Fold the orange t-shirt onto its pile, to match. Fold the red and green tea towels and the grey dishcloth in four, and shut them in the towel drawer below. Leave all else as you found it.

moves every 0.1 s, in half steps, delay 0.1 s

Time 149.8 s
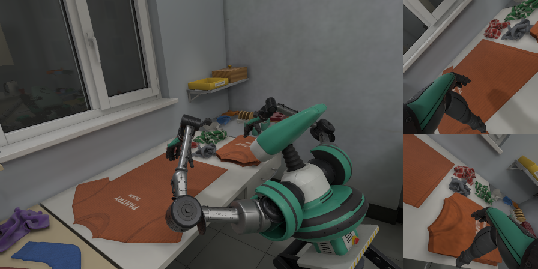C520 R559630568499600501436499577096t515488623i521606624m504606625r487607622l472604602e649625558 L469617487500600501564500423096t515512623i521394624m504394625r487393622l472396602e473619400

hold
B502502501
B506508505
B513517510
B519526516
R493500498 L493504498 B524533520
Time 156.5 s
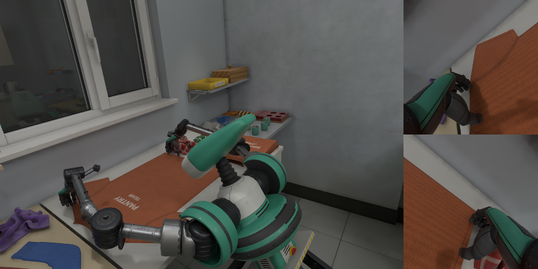C520 R439659604500600500422500562068t515505625i521588625m504588625r488589622l473591608e532633553 L344659484500600500578500438068t515494625i521412626m504412625r488411622l472409609e413629403

hold
L502500499
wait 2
R500500500 L500500500
R500502500 L500502500
R502504499 L501506502
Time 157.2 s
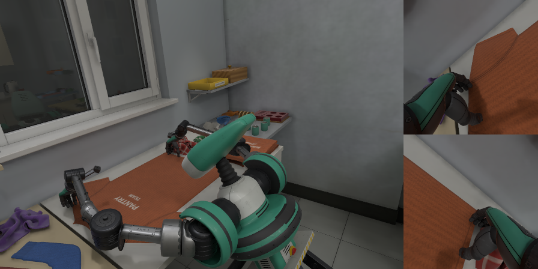C520 R439660604500600500422500562068t515505625i521588625m504588625r488589622l473591608e532634553 L344660484500600501578500438068t515494625i521412626m504412625r488411622l472409609e413630403

R502506499 L502506499
R502506499 L502506499
R500506500 L500504500
R500506500 L500506500
R500506500 L500506500
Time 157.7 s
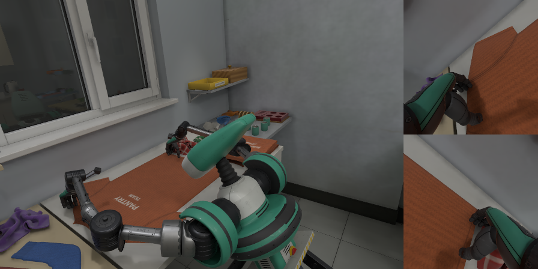C520 R439662604499600500422499562068t515505625i521588625m504588625r488589622l473591608e532635554 L344662484500600501578500438068t515495625i521412626m504412625r488411622l472409609e413630402

R502508499m500501500 L500506500
L500508500
hold
L500508500497500499500
hold
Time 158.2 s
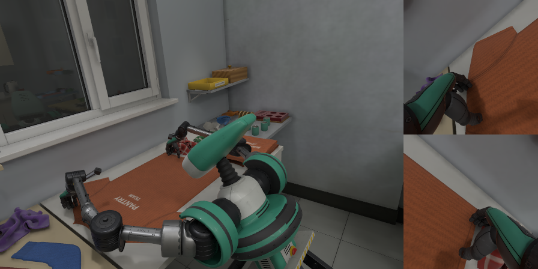C520 R439662604499600501422499562068t515505625i521589625m504588625r488589622l473591608e533635554 L344662484500600501578500438068t515494625i521412625m504412625r488411622l472409609e413631403

Rm500500501
Lt500501499
Rr500496500l500496501 Lr500504500l500504501
Rt500510500i500495500m500497500r500494500l500494501 Lt500490500i500505500m500503500r500507500l500506501
Rt501520499i500490500m500494500 Lt501479499i500511500m500507500l500506500
Rt501527496i500486499m500492499 Lt501476498i500514499m500508499r500504500
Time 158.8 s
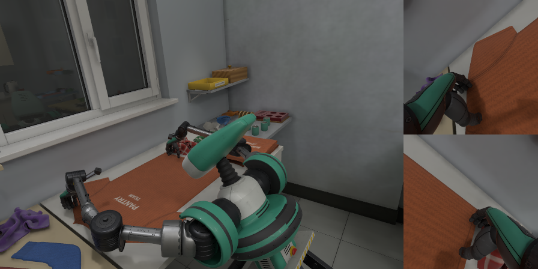C520 R439662604499600501422499562058t515512625i521584625m504586625r488584622l473585609e533635554 L344662484500600501578501438058t515488624i521415625m504414625r488417622l473415610e413631402

Rt502527495i500485499m500490499r500495500l500496500 Lt502475496i500515499m500510499r500505500l500504500
R498508501t501515497i500488499m500490500r500490500l500491500 Lt501487498i500512499m500509499r500509500l500508500
R500508500t500504499i500493499r500492500 L499506498t500496500i500507500m500506500r500507500l500506500
Rt499491502i500501500m500500501r500498500l500498500 Lt499509502i500499501m500500501r500502500l500502500
Rt498481503i500508501m500505501r500504500l500504500 Lt499517503i500493501m500496501r500496500l500496500
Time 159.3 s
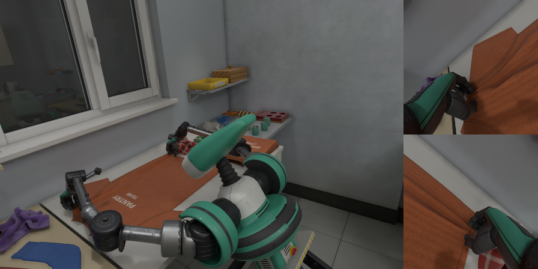C520 R439662604499600501422499562023t516534621i521570624m504574624r488575622l473577609e533635554 L344662484500600501578501438026t516468622i521429625m504425625r488425622l473423609e413631402

Rt499480503i500509501m500506501r500505500l500506500 Lt499518502i500491501m500495501r500495500l500495500
Rt499483502i500509501m500506501 Lt499515501i500491500
Rt500488501i500507500m500505501r500502500 Lt499511500i500493500m500498500
Rt500491500m500504501 Lt499509500i501494500
Rt500494500m500504501
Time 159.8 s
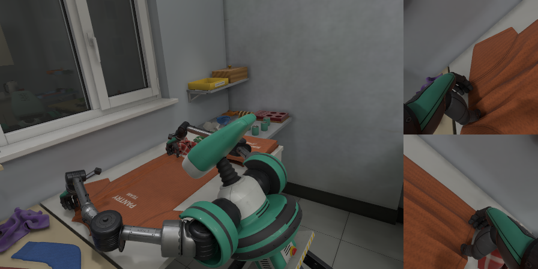C520 R439662604499600500422499562054t515512624i521582625m504579625r488580622l473583609e533635554 L344662484500600500578500438054t515489624i521420625m504421625r488420622l472418609e413631402

Rt500502500i501500500m500501500r500496500l500495500 L498508501t500496500i500500501m500501500r500505500l500505500
Rt500514499i500494500m500498500r500495500 Lt501484499i500507500m500503500
Rt501526496i500488499m500495499 Lt502473496i500512499m500506499
Rt502533493i499484498m500492499 Lt503470493i500516497m500508498r500502500l500502500
Rt502526493i500485498m500491499r500497500l500497500 Lt502477493i499515497m500509498r500505500l500505500
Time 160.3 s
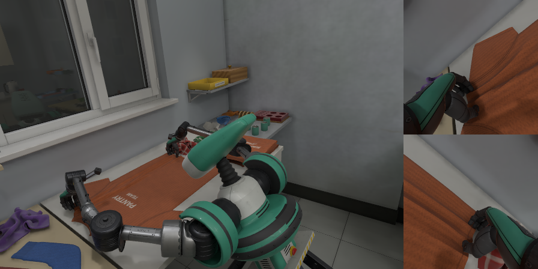C520 R439662604499600500422499562026t516533621i521572624m504575624r488576622l473578609e533635554 L344662484500600501578501438024t516466621i521429624m504426624r488425622l472423609e413631402

Rt501512497m500492500r500494500l500494500 L499508498t500491498i499509499m500507499r500507500l500507500
Rt500502500i500494499m500494500r500492500l500491500 Lt499501502i500503501m500505501r500508500l500508500
R501508502t499495503i500498500m500497501r500492500l500492500 L500506500t499507504i500500501r500506500l500506500
R501508502t499493504i500500501r500494500l500494500 L500508500t499507503i500499501m500502501r500505500l500505500
Rt499491504i500501502r500496500l500496500 Lt499507502r500504500l500504500
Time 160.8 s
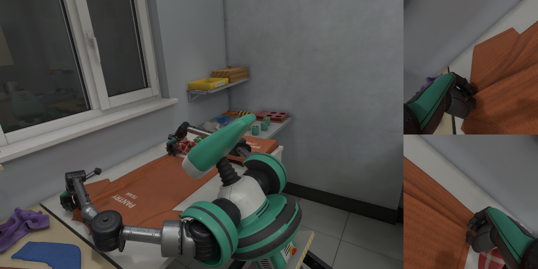C520 R439662604499600500422499562008t516541620i521563623m504565623r488566622l473567609e533635554 L344663484500600500578500438011t516462621i520437623m504434624r488435622l472433609e413631403

Rt499492503i500502501m500500501r500497500l500497500 Lt499506502i500498501r500504500l500503500
Rt499492503r500497500l500497500 L499510498t499506502l500502500
R501512502m500500501r500499500l500499500 Li501498501m500500501r500501500
Rt499491502i500503501m500501501r500502500l500502500 Lt500506502i501497502m500498501r500497500l500497500
R501510502t499489502i500503501m500503501r500506500l500506500 Lt500508502i500496502m500497501r500493500l500494500
Rt499488502i500503501r500506500l500506500 Lt500508501i500495501r500493500l500493500
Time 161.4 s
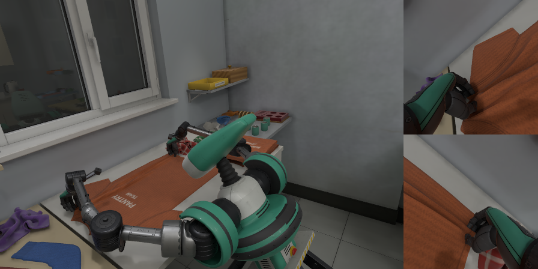C520 R439662604499600500422499562015t516536622i521565625m504566625r488564622l472565609e533635554 L344662484500600501578501438017t515467623i521436625m504434625r488437622l472434609e413631402

Rt499489502i500503501m500503501 Lt500508501m500498500
Rt499489502l500502500 L498510501t500507501i500494501
Rt499490502i500503500m499502501 Lt500507501m500498500
R501510502t500490502i501502500m499502501 Li500495501m500499500
Rt500499501i500498500m499500500r500495500l500495500 Lt501499500i501500500m500501500r500505500l500505500
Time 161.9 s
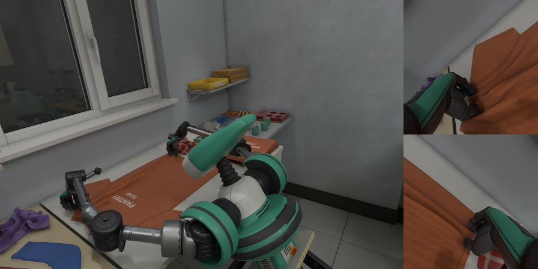C520 R439662604499600500422499562026t515527624i521569625m504568625r488569622l472571609e532635554 L344662484500600500578500438028t515475624i521433625m504431625r488431622l472429609e413631403

Rt501508498i500493499m500497499r500493500l500494500 Lt501489498i500505499m500503499r500506500l500506500
Rt501517495i499489497m501495498 Lt502480495i500510498m500505499
R499510503t502520494i500489497m501495498l500497500 L498508501t503475492i499512496m500506498
Rt502520493i500489497m500495499 Lt502479492i499511496m500507498r500502500l500502500
Rt502515494i500491497m500495499r500499500l500498500 L500506500i500508498r500503500l500503500
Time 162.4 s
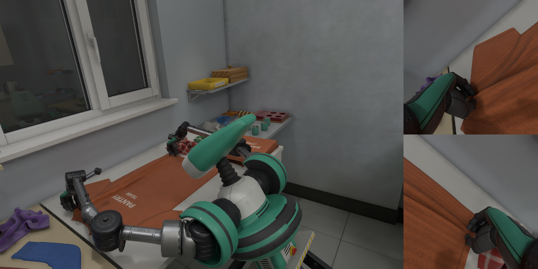C520 R439662604499600500422500562004t516541620i521559623m504563623r488562622l472564609e532635554 L344663484500600500578500438003t517457620i521441623m504437624r488437622l472435609e413631403

R500506500t501512495r500498500l500497500 Lt501489496
R500508500t501509497i499492498m500497500r500497500l500497500 L499508498t501491497m500503500r500503500l501503500
Rt500505499i499494499r500497500l500497500 Lt500494498i500506498l501503500
Rt500502500i500495499m500499501r500497500 Lt500497499i499505499r500503500l500503500
R501510502t500499501i500496500r500497500l500497500 Lt499501501i500503500m500501500
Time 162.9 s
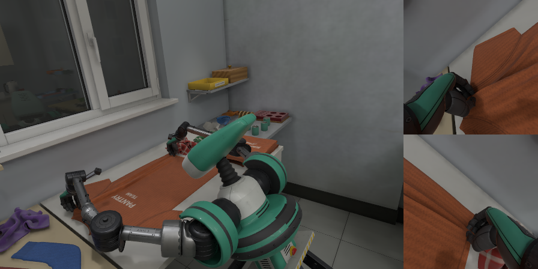C520 R439662604499600500422499562000t516544620i520559624m504559623r488559622l472560609e533635554 L344663484500600500578500438002t517457620i521441624m504439624r488441622l473439609e413631402

Rt500497502i500497500m500500501 L500510500t499503501i500502500
Rt500499501r500498500 Lt500498500i500504499m500502500r500501500l500501500
Ri500497499m500499500l500499500 Lt500494499i500505499m500503500
Rt500507498i500493498m500497499r500499500l500499500 Lt501487495i499509498m500505499
Rt501514494i500489496m500495498 Lt502481492i499512496m500506498r500501500l500501500
Rt502518492i499487495m500494498r500499500 Lt502480490i499513495m500507497r500502500l500502500
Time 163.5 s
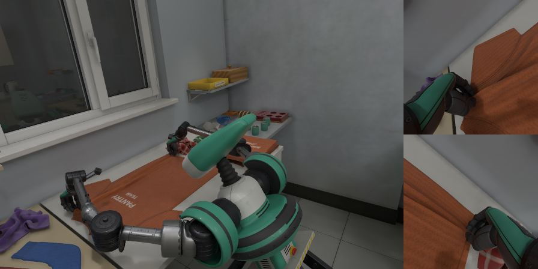C520 R439662604499600500422499562000t516544621i521558625m504557624r488555622l472557609e533635554 L344662484500600501578501438001t516457622i521442625m504441624r488444622l472442609e413631402

Rt502518491i499486494l500499500 Li500514495
R500510500t502518491m501495498r500499500 Lt502480490m501507497r500502500l500502500
Rt502519491i499485494m501494498r500499500l500498500
Lt502479490
Rr500499500 Li498515494m500507497r500501500l500501500
hold
Ri500484494r500499500
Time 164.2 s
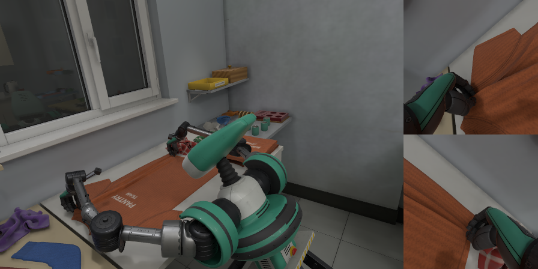C520 R439662604499600500422499562000t516544621i520558625m504557624r488553622l472555609e533635554 L344662484500600501578501438000t517457622i521442625m504442624r488446622l472445609e413631402

hold
R499506503t502519491 L497506499
R499498503 L497496499
R501484502 L497482499501500502500
R500466500503500501500t501520491i498484494m500493498r500499500l501499500 L500464500501500504500
R502448499506500504500 L502446499505500507500m501507498r500501500
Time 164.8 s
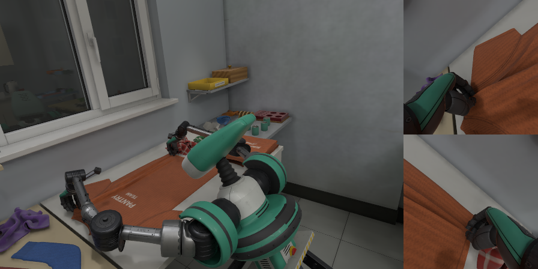C520 R439660604500600500422500562000t517545621i522558625m504556624r488553622l472555609e532634553 L344660484499600501578501438000t516457622i521442625m504442624r488447622l472445609e413630402

R502440499507500508500i498483494 L502438499505500509500
R503438501509500512500t501520490i498482493m500494497r500499500l500498500 L502436499509500512500
R503436503513500517500m500493497r500498500 L500436500513500517500t502479490i499516494m500508497l500501500
R504434505516500520500 L500436500516500520500e502484467
R503434503517500521500t501520490 L500436500517500521500t502478490
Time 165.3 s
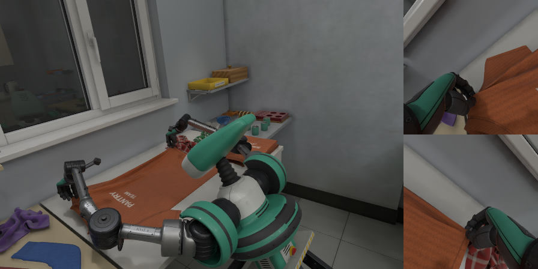C520 R439644605489599509422486562000t517546622i524557626m504553624r488551622l473553609e537630554 L343644485488599509577514438000t516457622i520442625m504443625r488447622l472445609e413626398

R503436501517500521500i496482493l500499500 L500436500517500521500i500516494r500501500
R501438502517500521500 L500438500516500520500l501501500
R500438504516500520500t501521490e522490502 L501436502516500520500i499517493m500508496
R501436504516500520500r500499500e522488502 L501436502516500520500t502477489r500501500
R503434501517500521500i496482492m501494497 L500434500516500520500i498517493l500501500
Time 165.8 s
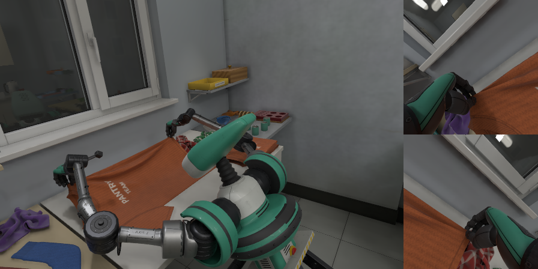C520 R438627606472593523427463558000t517546622i524557626m503553624r488550622l472551609e543628555 L343627486471593523573537442000t516457622i521442626m504443625r488448622l473446609e414623391

R501438502517500521500t502522489i496481492l500499500 L498438501516500520500e504490483
R499438503516500520500 L499440503516500520500e504492483
R501446502514500518500 L501444502516500520500i499518493e503494486
R501462502512500515500 L499460503512500515500
R499466503509500512500 L499466503509500512500
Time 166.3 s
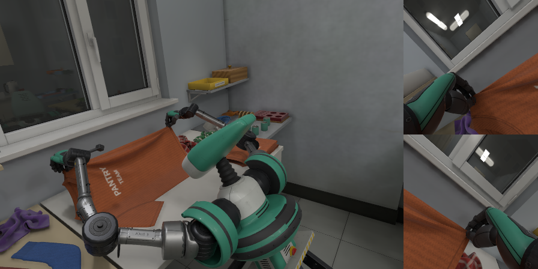C520 R438612607456583535435444551000t516546622i521557626m504553624r488549622l472551609e546628556 L342612486456583535565556449000t516456622i520442626m503443625r488449622l473447609e415622388

R500478500505500507500 L502480499505500507500m501509497
hold
Lm501509496r500501500
Lt503476489i500519493l500501500
hold
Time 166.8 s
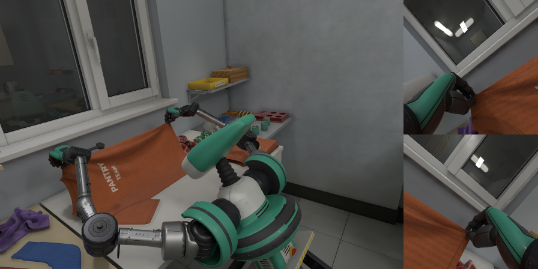C520 R438608607453580538438440550000t516546622i520557626m504553624r488549622l472551609e546628556 L342608487452580537562561451000t515457623i519442626m503444626r488450622l473447609e415622388

Lt503476488
Lt504475488m501509496r500501500l500501500
Li502519492
hold
hold
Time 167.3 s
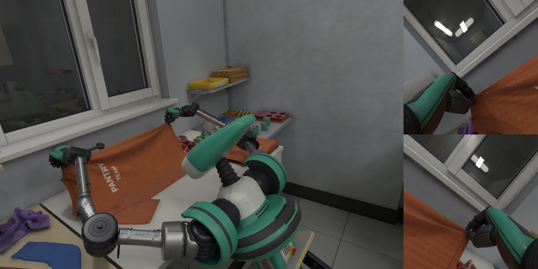C520 R438608607453580538438440550000t516546622i520557626m504553624r488549622l472551609e546628556 L342608487452580537562561451000t516457623i521443626m503444626r488451622l472449609e415622388

Lt502475487
R502498499
hold
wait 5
R500488500503500503500 L500488500503500503500
R501474502507500508500 L500474500507500506500
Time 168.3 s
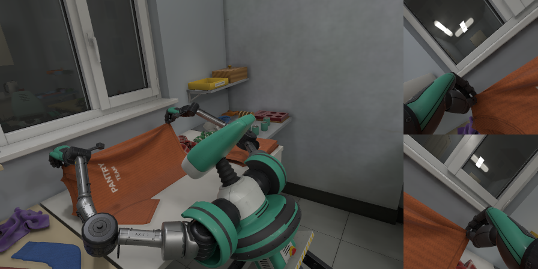C520 R438607607453579538438439549000t516546622i520557626m504553624r488549622l472550609e546627556 L342607487452579538562561451000t518457623i523443626m504445625r488451622l472449609e415622388

R501458502509500512500 L498458501509500512500
R501446502512500515500 L498444501510500515500
R499432503515500518500e497488497 L498432501514500518500
R497424503517500521500e500482496 L498424501517500521500
R499420503518500523500e497484497 L499420503519500523500
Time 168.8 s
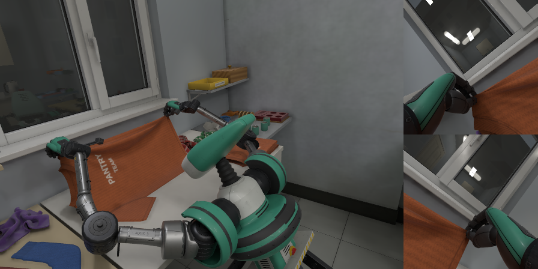C520 R437592608442567546447426542000t516546622i520557626m504553624r488549622l472550609e546625555 L341592487442567546553574458000t518457623i523443626m504445625r488451622l472449609e415619388

R498424505517500521500 L497424503518500523500
R496424506517500521500 L493422505518500523500e502488512
R497418503519500523500 L496418501518500523500
R501418502520500524500 L498418501520500524500
R496424506520500524500 L497424503520500524500
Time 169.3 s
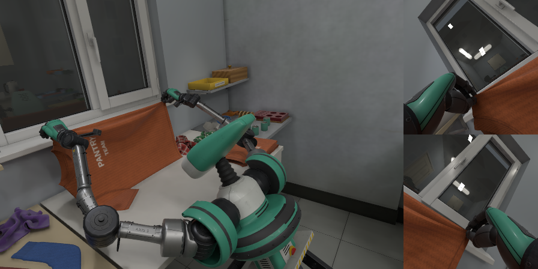C520 R436571609431547555463411529000t516546622i520557626m504553624r488549622l472550609e542622554 L340571489430546555536589471000t518456623i523443626m504445625r488451622l472449609e416617392

R493426509520500524500 L492426507520500524500
R494424507521500526500 L491424505518500525500
R498420505521500526500 L494422502520500524500
R498420505518500525500 L496420501520500524500
R498420505518502523500 L497422503518500523500
